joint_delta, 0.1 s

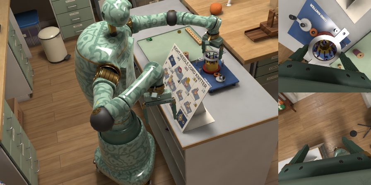R joints 156 77 -125 137 -146 147 -113, 345 -399 283, 10 -40 -91, -96 -26 1, 110. L joints 88 34 -70 76 121 -125 -42, 589 232 155, 0 0 -100, -81 58 0, 103. Torso joints 283. Base. Camera 482 -1248 1241, -18 71 -68, 98 13 -12

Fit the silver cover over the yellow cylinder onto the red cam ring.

L475499506498467522481492 B500500500
